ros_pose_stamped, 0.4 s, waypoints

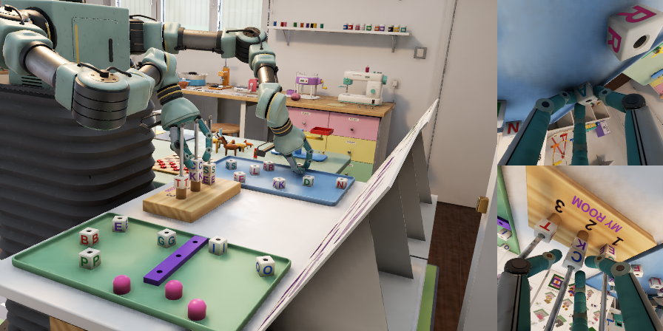R 436 -47 105, 49 -2 -87, 2 100 -1, 33, tips 0 -40 147, 15 8 146, -15 8 147. L 591 301 29, 26 54 -80, -90 43 0, 20, tips 0 31 148, 10 -6 148, -10 -6 148. Base. Camera 959 -946 395, -38 88 -28, 91 41 5
right_pose: {position: {x: 0.4358, y: -0.0473, z: 0.1054}, orientation: {x: 0.006, y: 0.967, z: -0.006, w: 0.254}}
right_gripper: {position: 0.0330}
right_thumb: {thumb_x: 0.0000, thumb_y: -0.0398, thumb_z: 0.1467}
right_index: {index_x: 0.0145, index_y: 0.0083, index_z: 0.1464}
right_middle: {middle_x: -0.0147, middle_y: 0.0084, middle_z: 0.1467}
left_pose: {position: {x: 0.5912, y: 0.3009, z: 0.0294}, orientation: {x: -0.505, y: 0.803, z: 0.169, w: 0.268}}
left_gripper: {position: 0.0203}
left_thumb: {thumb_x: 0.0000, thumb_y: 0.0313, thumb_z: 0.1480}
left_index: {index_x: 0.0100, index_y: -0.0062, index_z: 0.1476}
left_middle: {middle_x: -0.0095, middle_y: -0.0062, middle_z: 0.1477}
base: {forward: 0.0000, left: 0.0000, turn_left: 0.000}

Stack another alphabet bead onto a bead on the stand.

right_pose: {position: {x: 0.4165, y: -0.0483, z: 0.1177}, orientation: {x: 0.006, y: 0.967, z: -0.006, w: 0.254}}
right_gripper: {position: 0.0333}
right_thumb: {thumb_x: 0.0000, thumb_y: -0.0400, thumb_z: 0.1467}
right_index: {index_x: 0.0147, index_y: 0.0084, index_z: 0.1464}
right_middle: {middle_x: -0.0149, middle_y: 0.0084, middle_z: 0.1467}
left_pose: {position: {x: 0.5799, y: 0.2770, z: 0.0834}, orientation: {x: -0.487, y: 0.814, z: 0.164, w: 0.271}}
left_gripper: {position: 0.0055}
left_thumb: {thumb_x: 0.0000, thumb_y: 0.0230, thumb_z: 0.1456}
left_index: {index_x: 0.0079, index_y: -0.0005, index_z: 0.1459}
left_middle: {middle_x: -0.0062, middle_y: 0.0000, middle_z: 0.1451}
base: {forward: 0.0001, left: 0.0000, turn_left: 0.000}
